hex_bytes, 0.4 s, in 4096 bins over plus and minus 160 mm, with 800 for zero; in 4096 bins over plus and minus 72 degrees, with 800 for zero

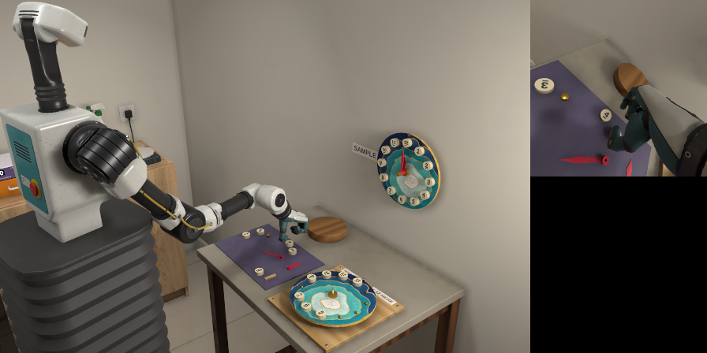R 58 889 1471, -1 100 0, 72 1 70, 22, tips 16 21 106, 17 72 107, 6 43 74, -9 40 66, -21 39 60. Base. Camera 1729, -1 41 91, 100 4 0

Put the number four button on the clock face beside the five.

88384685E8047FE7D1C5D800800800800800800800800800800800800800800800800800800
